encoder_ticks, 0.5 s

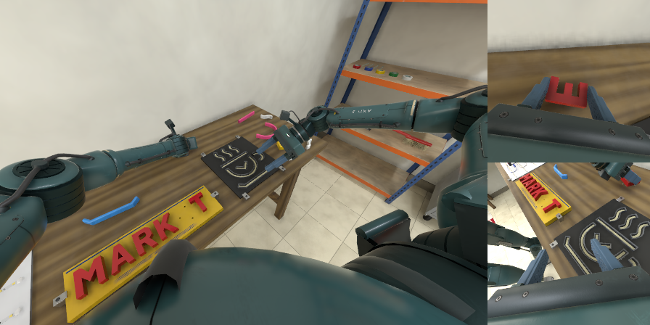R joints 100 67 -123 97 -28 50 -91, 451 -232 117, 6 79 -61, 100 -9 -1, 77. L joints 80 1 -115 47 38 -38 -95, 725 21 42, 80 -5 -59, -6 -100 0, 66. Torso joints 426. Base. Head -20 46. Camera 105 -28 505, 65 -24 -72, -35 -94 0
3186,2813,651,3146,1726,2622,1009,77,2960,2055,738,2581,2483,1616,966,66,426,0,0,2048,1816,2568

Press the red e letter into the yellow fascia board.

3186,2812,651,3146,1727,2622,1009,77,3080,2247,720,2933,2447,1653,941,56,426,0,0,2048,1816,2568
